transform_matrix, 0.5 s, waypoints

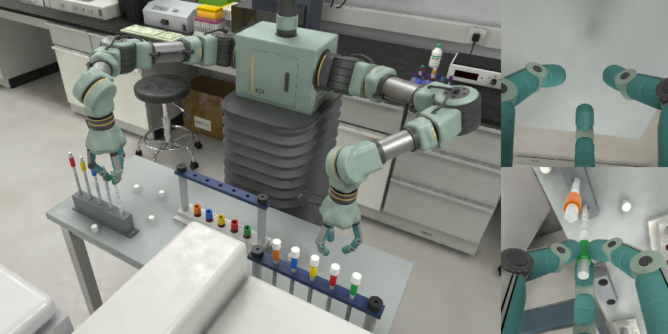R 608 -189 195, 0 0 -100, -64 77 0, 8, tips 0 -12 146, 10 6 147, -11 6 147. L 449 366 99, 0 0 -100, -78 -62 0, 38, tips 0 27 146, 23 -14 147, -24 -13 146. Base. Camera 1181 557 831, -71 -42 -57, -51 86 1
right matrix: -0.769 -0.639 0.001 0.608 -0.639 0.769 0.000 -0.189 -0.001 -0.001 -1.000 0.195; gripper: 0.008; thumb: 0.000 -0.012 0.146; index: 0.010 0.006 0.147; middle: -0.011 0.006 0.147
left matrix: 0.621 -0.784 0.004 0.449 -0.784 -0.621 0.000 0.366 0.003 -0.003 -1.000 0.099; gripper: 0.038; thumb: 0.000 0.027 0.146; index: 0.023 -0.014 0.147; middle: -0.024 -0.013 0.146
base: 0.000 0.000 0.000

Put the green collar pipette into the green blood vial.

right matrix: -0.769 -0.639 0.001 0.597 -0.639 0.769 0.000 -0.163 -0.001 -0.001 -1.000 0.301; gripper: 0.000; thumb: 0.000 -0.004 0.142; index: -0.002 -0.001 0.140; middle: 0.001 0.000 0.140
left matrix: 0.621 -0.784 0.004 0.449 -0.784 -0.621 -0.001 0.367 0.003 -0.003 -1.000 0.099; thumb: 0.000 0.026 0.146
